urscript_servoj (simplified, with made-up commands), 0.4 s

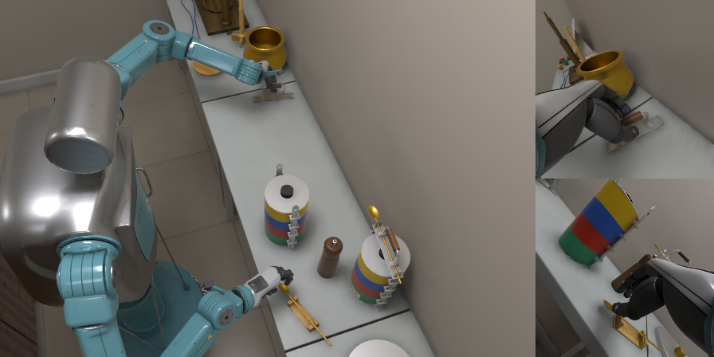R joints 6 48 -23 130 17 -40 23, 464 -192 62, 43 15 -89, 78 44 45, 22, tips 15 28 125, 21 65 125, 4 65 125. L joints 73 65 -81 89 35 -76 134, 566 520 66, 42 0 -91, 0 -100 0, 29, tips 15 -24 124, 21 -68 125, 4 -69 125. Torso joints 276. Base. Camera 355 -643 1247, 9 55 -83, 99 -15 1
right: servoj([0.1022, 0.8329, -0.3978, 2.2662, 0.2920, -0.6998, 0.4082])
right: rq_move(197)
right: set_thumb([0.015, 0.028, 0.125])
right: set_index([0.021, 0.065, 0.125])
right: set_middle([0.004, 0.065, 0.125])
left: servoj([1.2799, 1.1324, -1.4203, 1.5513, 0.6036, -1.3313, 2.3474])
left: rq_move(179)
left: set_thumb([0.015, -0.024, 0.124])
left: set_index([0.021, -0.068, 0.125])
left: set_middle([0.004, -0.069, 0.125])
set_torso([0.276])
set_base([0.000, 0.000, 0.0000])

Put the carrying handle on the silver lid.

right: rq_move(196)
right: set_thumb([0.015, 0.028, 0.124])
left: rq_move(216)
left: set_thumb([0.015, -0.031, 0.124])
left: set_index([0.021, -0.060, 0.125])
left: set_middle([0.004, -0.061, 0.125])
